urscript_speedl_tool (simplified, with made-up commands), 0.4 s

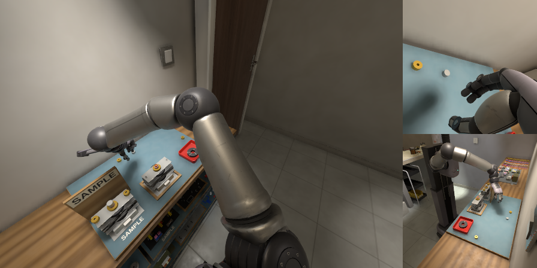R -296 458 385, 1 100 0, -11 0 99, 31, tips 13 18 104, 20 61 106, 6 61 106, -8 34 56. Base. Camera 584, 0 67 74, 100 0 0

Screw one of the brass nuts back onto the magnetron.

speedl(in_tool([0.137, 0.089, 0.088, -0.01, 0.00, -0.47]), a=5)
rq_move(157)
set_thumb([0.000, 0.000, 0.000])
set_index([0.000, 0.000, 0.000])
set_middle([0.000, 0.000, 0.000])
set_ring([0.000, 0.000, 0.000])
set_base([0.000, 0.000, 0.000])
